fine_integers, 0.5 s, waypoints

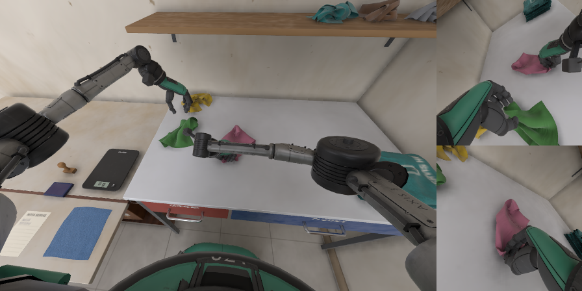R 480 32 834, 3 -1 -100, 79 -61 3, 0, tips 15 43 121, 21 56 124, 4 57 123, -13 55 122, -28 57 109. L 598 221 986, -5 9 -100, -43 90 10, 32, tips 15 -23 124, 21 -70 125, 4 -70 125, -12 -71 122, -28 -73 110. Base. Head 6 46. Camera 109 8 1353, 64 7 -76, 10 -99 -1
48012,3244,83390,27936,13824,342,0,1539,4305,12108,2076,5614,12430,415,5672,12343,-1275,5542,12206,-2758,5731,10933,59801,22088,98555,6903,-30321,-1469,3170,1528,-2332,12414,2103,-7007,12526,422,-6996,12497,-1221,-7111,12153,-2762,-7275,10961,0,0,0,1010,7987

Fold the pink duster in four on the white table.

47968,3206,83213,27948,13831,287,0,1752,6014,11387,1997,4263,11999,411,5103,12215,-1274,5235,12206,-2760,5416,10934,59826,22091,98534,6902,-30317,-1470,3182,1541,-2315,12416,2099,-6977,12520,425,-6962,12516,-1218,-7117,12150,-2758,-7293,10961,-7,0,3,1008,7985
